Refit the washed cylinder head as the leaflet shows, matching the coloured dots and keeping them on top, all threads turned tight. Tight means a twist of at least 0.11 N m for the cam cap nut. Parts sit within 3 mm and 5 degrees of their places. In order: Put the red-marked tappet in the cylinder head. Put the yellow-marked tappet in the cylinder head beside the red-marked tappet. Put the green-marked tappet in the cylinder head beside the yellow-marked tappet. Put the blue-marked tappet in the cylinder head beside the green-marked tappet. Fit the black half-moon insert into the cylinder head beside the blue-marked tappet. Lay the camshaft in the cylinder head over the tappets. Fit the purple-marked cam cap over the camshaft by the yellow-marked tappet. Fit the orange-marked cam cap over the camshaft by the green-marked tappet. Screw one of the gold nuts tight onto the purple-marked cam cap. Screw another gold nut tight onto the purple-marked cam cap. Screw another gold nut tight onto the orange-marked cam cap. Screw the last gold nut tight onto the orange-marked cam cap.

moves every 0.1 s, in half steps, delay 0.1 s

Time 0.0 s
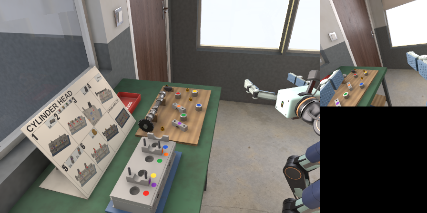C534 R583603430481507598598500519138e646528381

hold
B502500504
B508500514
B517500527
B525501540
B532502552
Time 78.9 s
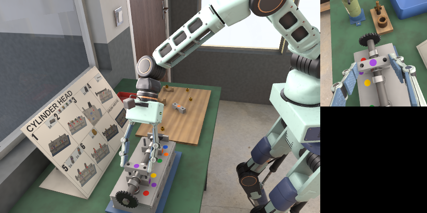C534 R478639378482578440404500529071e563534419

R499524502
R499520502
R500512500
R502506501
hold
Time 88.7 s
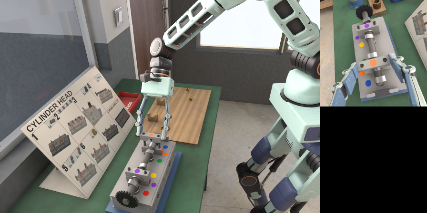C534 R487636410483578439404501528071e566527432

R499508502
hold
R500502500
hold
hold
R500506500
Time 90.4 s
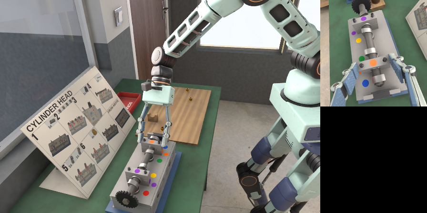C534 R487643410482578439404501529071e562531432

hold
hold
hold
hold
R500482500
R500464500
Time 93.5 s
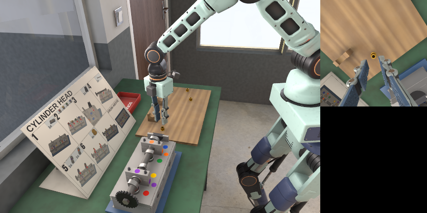C534 R493655454501600500575500434027e561531439

R500504500499500502500
hold
hold
hold
hold
R502510501
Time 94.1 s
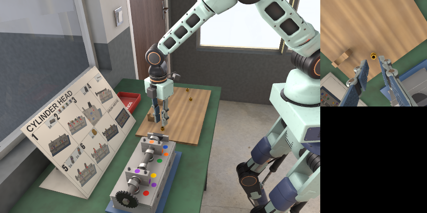C534 R493656454500600500575500434027e560531439

R504522502
R505532503
R504536502
R502530501
R501520503
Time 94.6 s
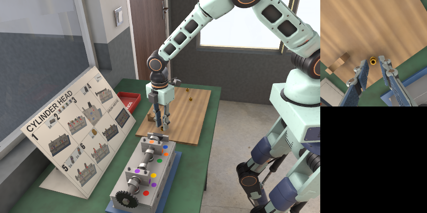C534 R494664454500600500575500434027e558534439

R499508502
hold
hold
R501500498500500500473
hold
R500500500
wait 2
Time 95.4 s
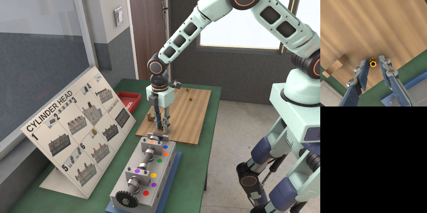C534 R494665455500600500575500434027e557535439

hold
hold
hold
hold
hold
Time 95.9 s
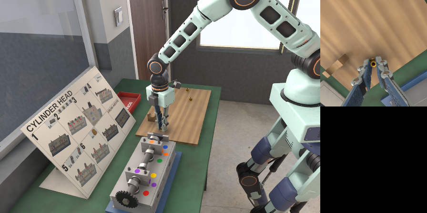C534 R494665455500600500575500434012e557535440

hold
hold
R500484500
R500464500
R500440500
R499424497501496498500
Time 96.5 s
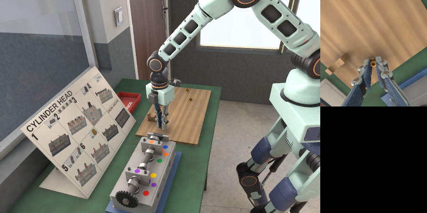C534 R494661455500600500575500434012e558533439

R498424486501482498500e533470491
R496434471500464500500e529474489
R493446453500446500500
R491454438501430498500
R489464429501426498500
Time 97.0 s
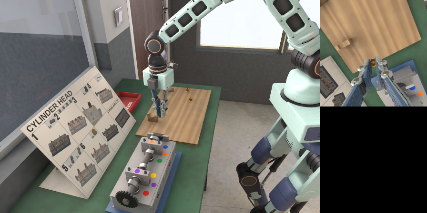C534 R493643449500600500590500455012e567525438

R488470422500426500500
R489474420500424500500
R489476420500424500500
R487482419498424499500
R489484420498424499500
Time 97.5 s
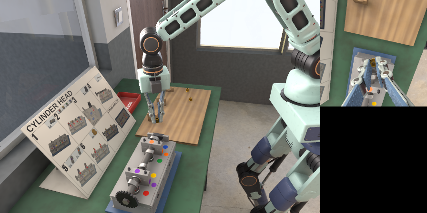C534 R491634428500600501597500526012e568524435

R490486418500424500500
R490486418500424500500
R488486417498424499500e486518478
R487486419498426499500
R488488417499426502500
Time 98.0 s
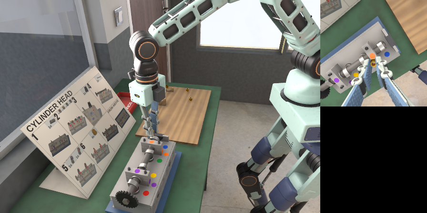C534 R487630405501600501555499583012e565528431

R490490418499424502500
R488494417500424500500
R487502419500426500500
R490514427498436499500
R492522441498450499500
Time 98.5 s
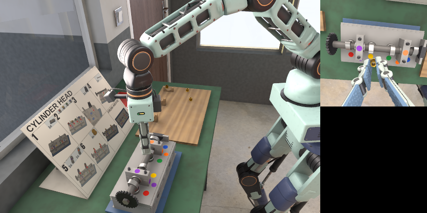C534 R484628383500600501487499599012e559537424

R495526464499470502500
R499524484499488502500
R502514496
hold
hold
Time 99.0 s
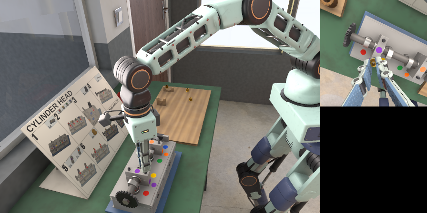C534 R483634374500600500462500593012e555543420

hold
R500510504
R499520506499500497500
R500522504
R500516500
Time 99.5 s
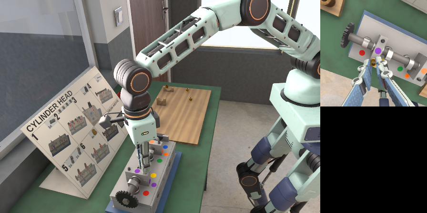C534 R483636375501600500463501593012e554543421

hold
R500504500
hold
hold
R500504500502546501500
R500504500502592501500
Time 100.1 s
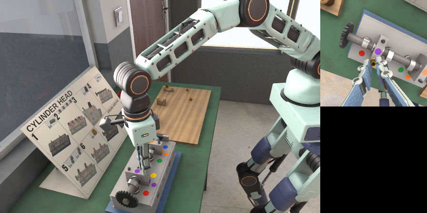C534 R483638375501600500466501594012e554544421

R500504500502610501500
R499504502502612501500
R499504502502612501500e514498471
R499504502502612501500
R499502502503612499500
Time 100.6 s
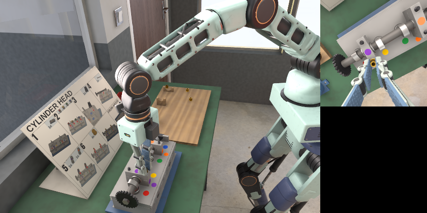C534 R483638375500600499563500578012e557543416

R499502502503612499500
R498502504502612501500
R500502504502612501500
R500502504501610498500
R500502504501610498500
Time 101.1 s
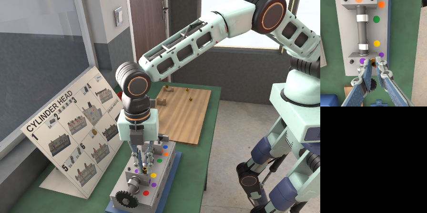C534 R483638374501600500599499484012e560543410

R500502504503612499500e511508472
R500502504503612499500
R500502504503612499500
R500502504502610501500
R500502504502612501500
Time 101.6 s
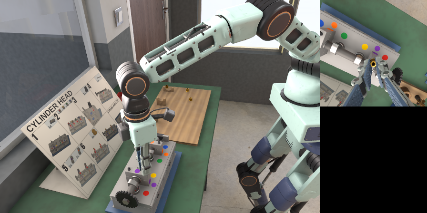C534 R483638374501600500535499406012e562545404

R500500504501610498500
R501500503501610498500
R501500503502612501500
R501500503502610501500e510514474
R499500502501610498500
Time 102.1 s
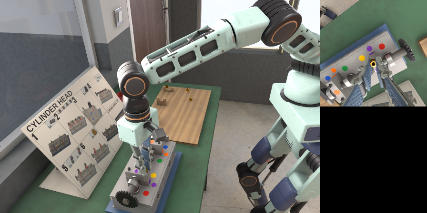C534 R483638374501600500437500423012e564546399

R499500502500612500500
R499500502502610501500
R499500502502610501500
R499500502502610501500
R497498501502612501500
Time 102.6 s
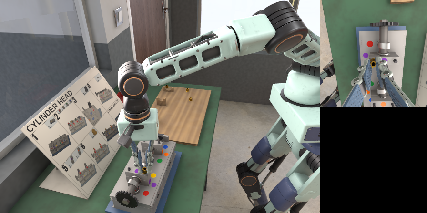C534 R483638374501600500401501516012e566550394

R496498503502612501500e506518478
R496498503502612501500
R496498503502604501500
R496498503502566501500
hold
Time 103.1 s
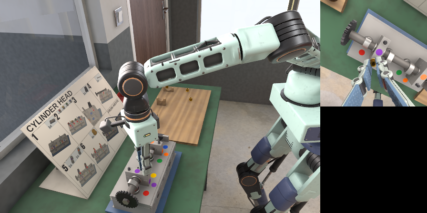C534 R483638374501600500459501591012e568553389

hold
hold
R496498503500498500510
R496498503500490500500
R496498503500452500500
R500500500500412500500
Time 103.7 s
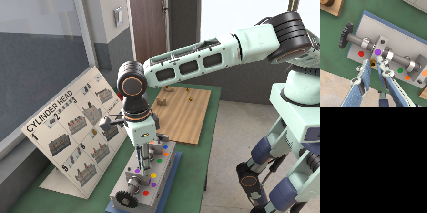C534 R483638375501600500460501592021e568554389

R500500500500394500500e499488513
R501500498500390500500
R501502498500388500500
R500500500500388500500
R500500500500390500500
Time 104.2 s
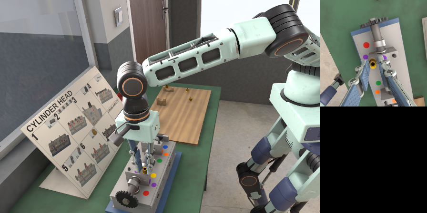C534 R483638375501600500402501521022e566550393

R500500500498390499500e493492514
R500500500498390499500
R500500500500390500500
R500500500500390500500
R500500500500388500500
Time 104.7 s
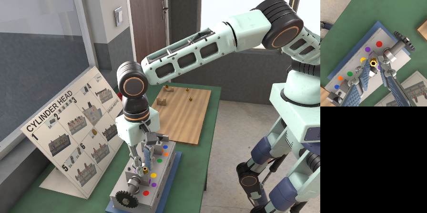C534 R483638375501600500432501426022e565547398

R500500500500390500500
R500500500500388500500
R501500498499390497500
R503500499499390497500e493496514
R500500500500390500500
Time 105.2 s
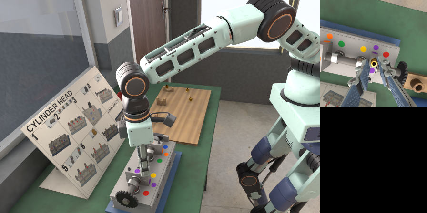C534 R483638375501600500531500405022e562545404

R501500498499390502500
R499500502500390500500
R500500500500390500500
R500500500500390500500
R502500501500390500500
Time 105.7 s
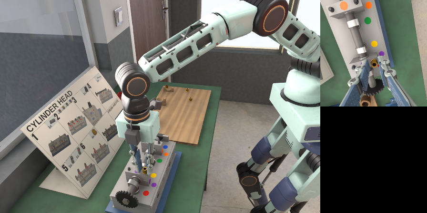C534 R483638375501600500598499479022e560543409

R500500500498390499500
R501500498498390499500
R500500500500390500500e491502514
R500500500500390500500
R501500498500390500500
